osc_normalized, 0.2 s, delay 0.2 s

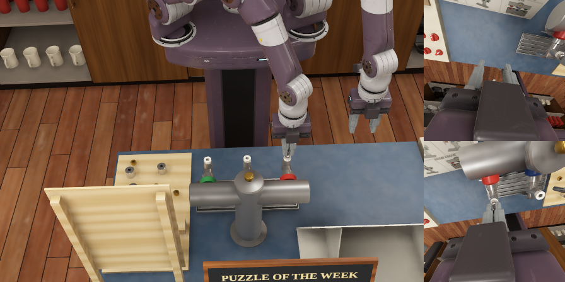R 385 120 271, 0 0 -100, 0 -100 0, 7. L 352 316 317, -1 0 -100, -1 -100 0, 44. Base. Camera 1235 -33 1326, -64 -4 -76, 0 100 -5

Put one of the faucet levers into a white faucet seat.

[0.000, 0.000, 0.000, 0.000, 0.000, 0.000, 0.49, 0.000, 0.000, 0.000, 0.000, 0.000, 0.000, 0.07, 0.000, 0.000, 0.000]
